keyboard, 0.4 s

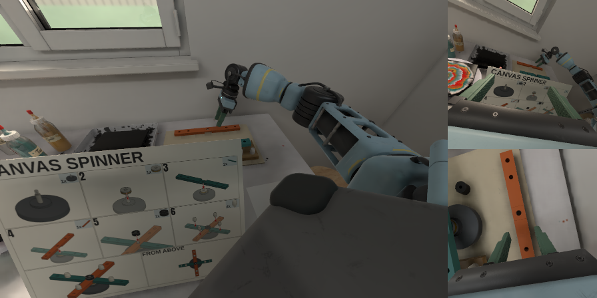R -26 370 596, -36 93 -7, -16 1 99, 49. L -292 82 42, 13 39 91, 98 -21 -4, 110. Base. Head -43 43. Camera 432, 0 68 74, 100 0 0

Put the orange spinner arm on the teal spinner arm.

R> a14 f37 s3
